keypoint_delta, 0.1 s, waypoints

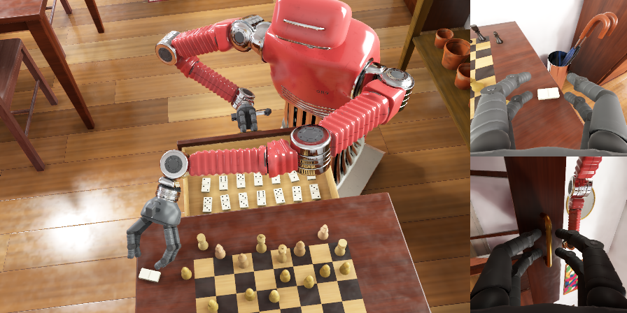R -16 1143 891, 10 -34 -94, -4 -94 33, 21, tips 19 -19 147, 18 19 147, -18 18 147, -18 -19 147. L -269 998 406, -32 50 -80, -93 0 37, 56, tips 18 36 146, 18 -36 147, -18 -36 146, -18 36 147. Camera 1172, -5 82 57, 100 6 0

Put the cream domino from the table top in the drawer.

R500500500500504498500496501t500498500i500499500m500500500r500501500 L501510495495500502503500498t500501500i500499500m500499500r500502500
